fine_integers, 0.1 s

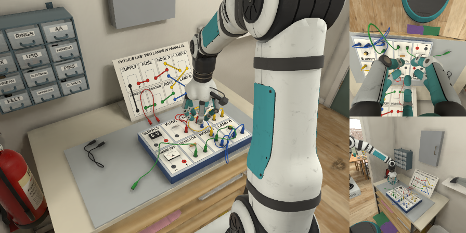R 503 -176 256, 0 0 -100, 75 66 0, 33, tips 0 -25 146, 24 -8 147, 14 20 147, -15 20 147, -23 -8 146. Base. Camera -35 255 811, 66 -41 -63, -52 -85 1
50329,-17591,25636,-12863,-28635,-33,3318,0,-2474,14646,2357,-754,14671,1418,1980,14665,-1462,1987,14661,-2309,-757,14625,0,0,0

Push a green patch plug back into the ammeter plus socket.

50406,-16671,25647,-12865,-28632,-40,3538,0,-2474,13546,11257,-3654,12871,1618,2280,13565,-1662,2287,13561,-11309,-3657,12925,-7,0,-2
